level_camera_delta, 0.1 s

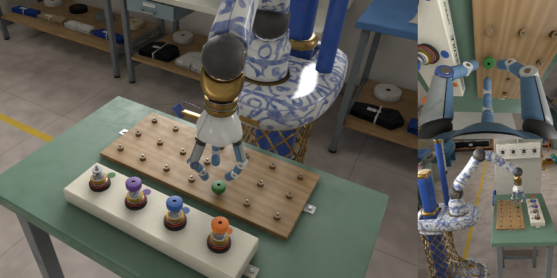R 28 539 589, -1 100 0, 85 1 53, 39, tips 0 -27 146, 24 14 146, -23 14 147. Base. Camera 1498, 1 62 79, 100 -2 0

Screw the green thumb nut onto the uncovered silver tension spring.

R506511500500488500501t500500500i500500500m500500500 B500500500
